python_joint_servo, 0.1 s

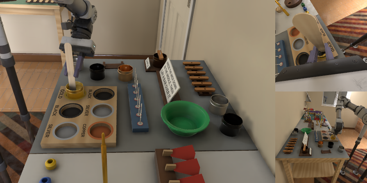R joints 61 110 -118 144 -96 104 4, 476 -150 98, -18 -70 -69, -97 25 0, 23. Torso joints 661. Base. Camera 647 -869 529, 6 82 -57, 100 -5 5
arm.servo_j([1.066, 1.922, -2.052, 2.512, -1.679, 1.816, 0.075])
arm.gripper.move(0.023)
torso.move(0.661)
base.move(0.000, 0.000, 0.000)

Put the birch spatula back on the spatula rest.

arm.servo_j([1.064, 1.921, -2.051, 2.493, -1.676, 1.813, 0.055])
arm.gripper.move(0.000)
